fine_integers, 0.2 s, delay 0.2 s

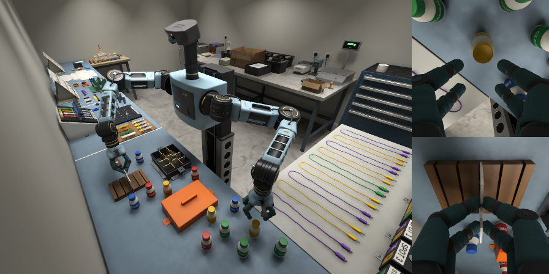R 484 -31 99, 0 30 -95, -100 0 0, 0, tips 19 -5 130, 19 8 130, -19 8 131, -19 -5 130. L 161 551 108, 0 0 -100, 71 -71 0, 41, tips 19 29 131, 19 -29 131, -19 -29 131, -19 29 131. Base. Camera 563 776 768, -49 -65 -57, -79 62 -3
48415,-3099,9922,-20596,20566,3107,0,1892,-482,13027,1857,812,13033,-1857,772,13052,-1857,-527,13012,16094,55065,10821,29031,11993,-6,4122,1857,2867,13123,1857,-2876,13133,-1857,-2866,13104,-1857,2874,13133,0,0,0

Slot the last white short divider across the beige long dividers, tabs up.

42538,-3753,15588,-24139,16872,3729,0,1896,1861,11585,1857,-2721,10477,-1857,-2674,10495,-1857,2694,10495,16071,55064,10831,29030,11994,2,4158,1857,2889,13126,1857,-2911,13139,-1857,-2910,13139,-1857,2912,13138,-5,6,1
